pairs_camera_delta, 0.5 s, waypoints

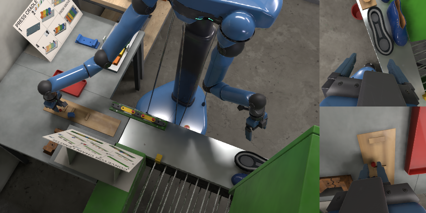R -569 5 1686, -4 43 90, 33 -85 42, 26. L 480 127 1507, 20 67 72, -79 54 -29, 94. Base. Camera 1589, 4 -43 -90

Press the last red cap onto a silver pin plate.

R: position x=+0 y=+11 z=+22 | L: position x=+0 y=+0 z=+0 | base forward=+0 left=+0 turn_left=+0.0
